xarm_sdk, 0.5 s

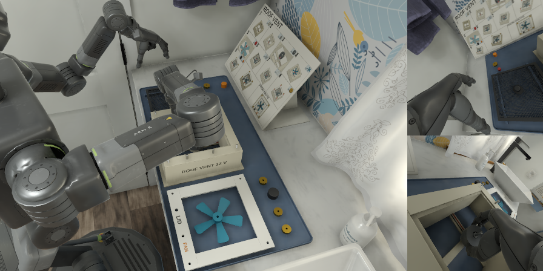R 447 -66 43, 0 0 -100, 4 -100 0, 43, tips 14 17 124, 24 75 125, 6 75 125, -10 42 56, -22 42 51. L 503 273 147, 0 0 -100, -100 0 0, 96, tips 15 12 123, 24 -105 124, 6 -106 125, -10 -40 66, -22 -39 60. Base. Camera 38 -630 822, 42 53 -74, 80 -61 2
right.set_servo_cartesian([446.9, -65.7, 43.3, 179.7, -0.3, 2.0])
right.set_gripper_position(380)
right.move_thumb(13.8, 17.3, 124.0)
right.move_index(23.7, 75.5, 125.3)
right.move_middle(5.6, 75.1, 125.3)
right.move_ring(-10.0, 42.3, 55.9)
right.move_little(-22.0, 42.1, 50.7)
left.set_servo_cartesian([503.3, 272.6, 147.1, 179.8, 0.0, -90.0])
left.set_gripper_position(850)
left.move_thumb(15.1, 12.3, 123.0)
left.move_index(24.1, -105.4, 124.4)
left.move_middle(5.9, -106.2, 125.3)
left.move_ring(-9.6, -40.3, 66.4)
left.move_little(-21.6, -38.9, 60.0)
base.move(0.0, 0.0, 0.0)

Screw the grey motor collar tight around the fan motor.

right.set_servo_cartesian([446.4, -64.1, 44.0, 179.7, 0.0, -16.5])
right.set_gripper_position(252)
right.move_thumb(17.2, 36.6, 120.1)
right.move_index(22.7, 65.4, 123.7)
right.move_middle(5.5, 65.0, 122.6)
right.move_ring(-10.5, 41.8, 56.5)
right.move_little(-21.6, 42.1, 50.6)
left.set_servo_cartesian([503.6, 272.2, 147.5, 179.8, 0.1, -90.0])
left.move_thumb(15.0, 12.0, 123.1)
left.move_index(24.1, -105.4, 124.3)
left.move_ring(-9.7, -40.3, 67.0)
left.move_little(-21.2, -39.0, 60.3)
base.move(0.0, 0.2, 0.0)
